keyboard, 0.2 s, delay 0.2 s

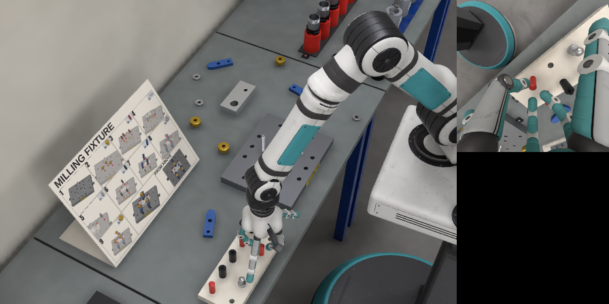R 51 1419 911, 0 100 1, -83 0 56, 27, tips 0 -21 147, 112 -36 130, 12 18 147, -13 17 146, -112 -37 130. Base. Camera 1497, -2 76 65, 100 2 0

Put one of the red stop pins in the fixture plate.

> f4 s1
